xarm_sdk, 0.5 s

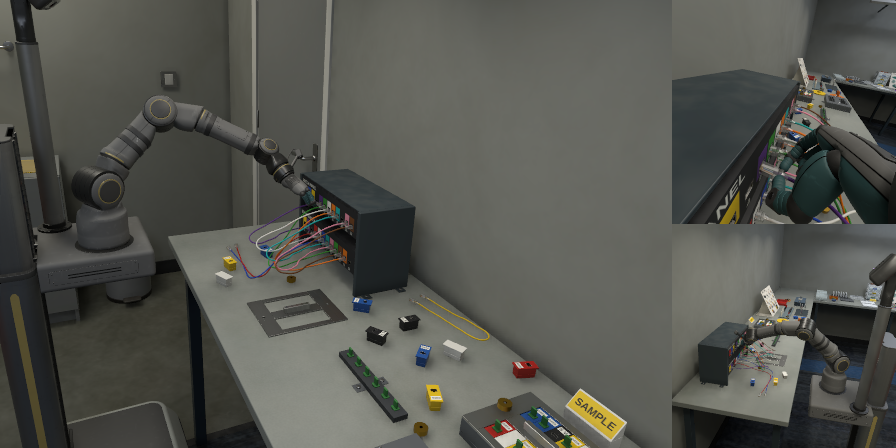R 628 -140 185, 57 -9 -82, -11 -99 3, 2, tips 14 28 91, 15 48 92, 6 38 53. Base. Camera -11 -1476 706, 44 82 -36, 89 -45 5
arm.set_servo_cartesian([628.4, -139.8, 185.5, 178.0, -35.2, -5.4])
arm.set_gripper_position(20)
arm.move_thumb(14.4, 28.1, 90.8)
arm.move_index(15.2, 47.6, 92.2)
arm.move_middle(5.7, 37.7, 52.5)
base.move(0.0, 0.0, 0.0)

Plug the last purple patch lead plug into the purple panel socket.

arm.set_servo_cartesian([631.8, -142.3, 184.2, 178.1, -36.3, -1.9])
arm.set_gripper_position(1)
arm.move_thumb(15.4, 40.0, 85.1)
arm.move_index(17.4, 36.2, 85.4)
arm.move_middle(5.7, 37.7, 52.4)
base.move(0.2, -0.1, 0.0)
